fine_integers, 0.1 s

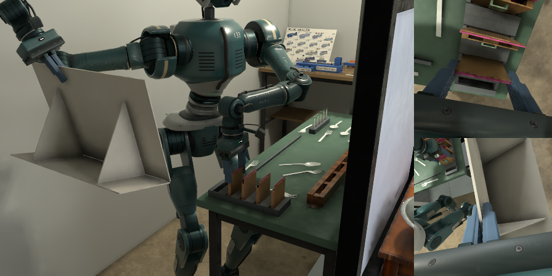R 259 -557 392, 37 46 -81, 48 -84 -26, 3. L 425 -118 77, 7 4 -100, 50 -87 0, 72. Base. Camera 1429 -716 623, -84 42 -34, 45 89 -1
25888,-55685,39221,-26063,-5777,-6723,288,42468,-11817,7662,-30159,-8010,-1256,7183,0,0,0

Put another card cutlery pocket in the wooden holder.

25871,-55672,39323,-26010,-5775,-6815,0,42468,-11814,8762,-30186,-8027,-1255,6685,-4,5,1
